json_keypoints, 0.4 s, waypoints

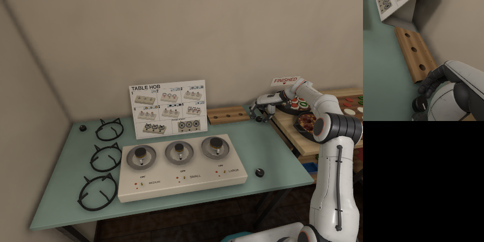R 758 -240 22, 0 -1 -100, 76 65 -1, 47, tips 21 32 176, 34 101 178, 9 101 178, -14 57 94, -30 56 84. Base. Camera 25 422 762, 73 -15 -67, -21 -98 0
{"arm": {"points": [758.1, -238.3, 142.3, 732.7, -261.6, 22.5, 784.2, -218.1, 22.1], "thumb": [21.4, 32.2, 176.3], "index": [33.6, 100.8, 177.9], "middle": [9.0, 100.9, 177.6], "ring": [-13.9, 57.3, 93.7], "little": [-30.5, 55.7, 84.4]}, "base": [0.0, 0.0, 0.000]}

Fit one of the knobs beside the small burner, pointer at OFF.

{"arm": {"points": [758.1, -238.7, 141.1, 737.3, -258.0, 21.3, 779.4, -222.4, 21.0], "thumb": [21.5, 37.8, 176.3], "index": [33.6, 92.6, 177.9], "middle": [9.0, 94.2, 177.6], "ring": [-14.4, 57.1, 93.7], "little": [-30.2, 55.7, 84.4]}, "base": [-0.1, 0.1, 0.000]}
